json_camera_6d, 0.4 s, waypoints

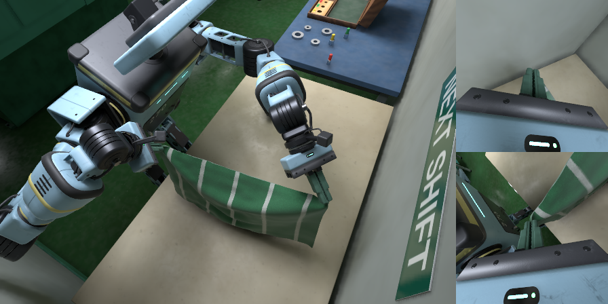R -191 -12 759, 26 0 96, 45 88 -12, 2. L 224 104 650, 42 91 2, -90 42 -13, 2. Base. Camera 1730, -5 -57 -82
{"right": {"position": [-0.191, -0.012, 0.759], "rotation": [0.852, -0.468, -0.235, 0.452, 0.884, -0.121], "gripper": 0.002}, "left": {"position": [0.224, 0.104, 0.650], "rotation": [0.127, -0.032, -0.991, -0.901, 0.415, -0.129], "gripper": 0.002}, "base": [0.000, 0.000, 0.000]}

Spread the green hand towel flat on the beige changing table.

{"right": {"position": [-0.157, -0.024, 0.853], "rotation": [0.901, -0.426, -0.084, 0.415, 0.902, -0.117], "gripper": 0.000}, "left": {"position": [0.257, 0.094, 0.741], "rotation": [0.239, 0.274, -0.932, -0.903, 0.417, -0.108], "gripper": 0.000}, "base": [0.000, 0.000, 0.000]}
